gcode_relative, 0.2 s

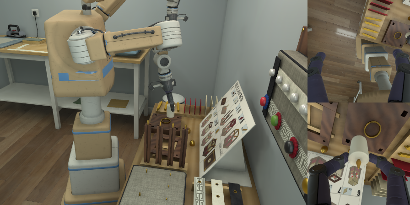R 392 -107 134, 24 -2 -97, 3 100 -1, 31, tips 0 -24 146, 0 23 146. L 434 188 380, 0 0 -100, 0 -100 0, 126, tips 0 75 146, 0 -74 147. Base. Camera 127 -1153 668, 15 89 -43, 99 -15 3

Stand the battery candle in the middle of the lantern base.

T1 G91 G1 X-13.5 Y26.2 Z-15.5 A0.0 B0.0 C0.0 S15.7
T2 G91 G1 X-0.2 Y0.6 Z0.0
